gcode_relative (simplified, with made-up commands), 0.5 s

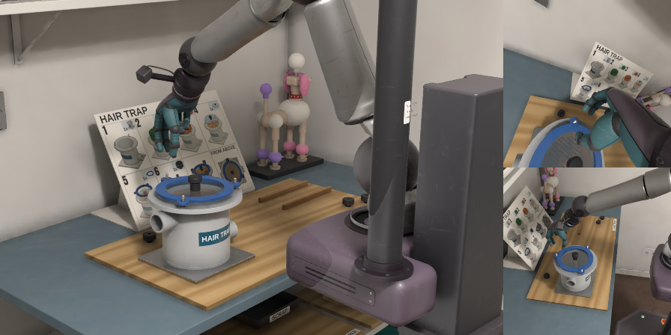R 564 99 248, -1 8 -100, 96 -27 -3, 41, tips 15 19 124, 23 75 125, 6 75 125, -10 40 66, -21 39 59. Base. Camera -712 1014 685, 71 -64 -29, -67 -74 0

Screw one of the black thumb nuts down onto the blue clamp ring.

G91 G1 X36.5 Y4.2 Z-5.3 A-1.6 B-0.7 C37.6 S41.6
M100 (ring) 1.2 -0.1 -0.1
